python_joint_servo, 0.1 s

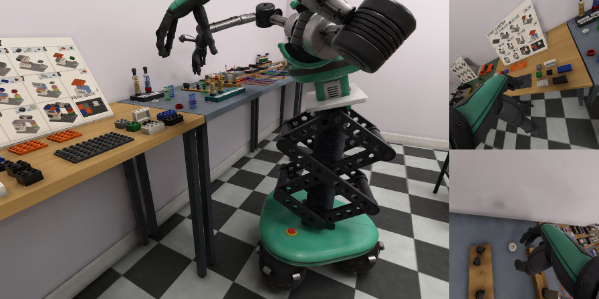R joints 131 38 -123 86 75 -80 99, 652 -270 883, -1 0 -100, 62 -79 -1, 39, tips 15 20 125, 24 74 125, 7 74 125, -10 40 66, -22 39 59. L joints 120 114 -68 130 92 -89 27, 362 431 1021, -1 -1 -100, -98 -19 1, 96, tips 15 12 123, 21 -106 124, 4 -106 125, -13 -107 122, -28 -104 102. Torso joints 148. Base. Camera 90 1010 1042, 28 -87 -41, -95 -30 -3
right.servo_j([2.283, 0.656, -2.153, 1.495, 1.307, -1.390, 1.730])
right.gripper.move(0.039)
right.move_thumb(0.015, 0.020, 0.125)
right.move_index(0.024, 0.074, 0.125)
right.move_middle(0.007, 0.074, 0.125)
right.move_ring(-0.010, 0.040, 0.066)
right.move_little(-0.022, 0.039, 0.059)
left.servo_j([2.088, 1.986, -1.185, 2.271, 1.609, -1.551, 0.475])
left.gripper.move(0.096)
left.move_thumb(0.015, 0.012, 0.123)
left.move_index(0.021, -0.106, 0.124)
left.move_middle(0.004, -0.106, 0.125)
left.move_ring(-0.013, -0.107, 0.122)
left.move_little(-0.028, -0.104, 0.102)
torso.move(0.148)
base.move(0.000, 0.000, 0.000)

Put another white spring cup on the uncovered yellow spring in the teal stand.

right.servo_j([2.216, 0.647, -2.160, 1.410, 1.273, -1.322, 1.701])
right.move_middle(0.006, 0.073, 0.125)
right.move_little(-0.021, 0.039, 0.059)
left.servo_j([2.089, 1.987, -1.185, 2.271, 1.610, -1.551, 0.474])
